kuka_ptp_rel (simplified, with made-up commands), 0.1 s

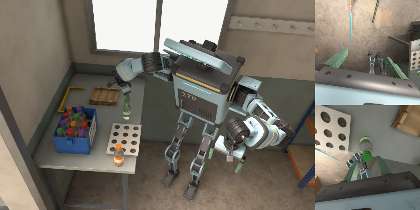R joints 147 -13 121 135 61 56 113, 243 -422 185, -18 11 -98, -52 -85 0, 51. L joints 123 45 -74 82 96 -115 41, 528 308 377, 0 0 -100, 0 -100 0, 110. Torso joints 454. Base. Camera 1255 354 1255, -66 -35 -66, -53 85 7

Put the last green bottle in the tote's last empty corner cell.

R: PTP_REL {A1 -0.92, A2 0.58, A3 0.89, A4 -0.19, A5 1.31, A6 -0.75, A7 -0.54}
R: GRIP(44.0)
